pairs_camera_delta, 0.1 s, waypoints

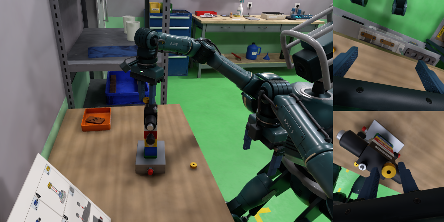R -69 -44 879, -4 88 48, -80 -31 51, 36. L 269 136 728, -3 88 48, 30 46 -83, 110. Base. Camera 646, 3 -88 -48

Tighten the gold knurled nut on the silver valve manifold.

R: position x=+0 y=+0 z=+0 rotation rx=+0.9 ry=-24.6 rz=-13.4 | L: position x=+0 y=+0 z=+0 | base forward=-1 left=+0 turn_left=+0.0
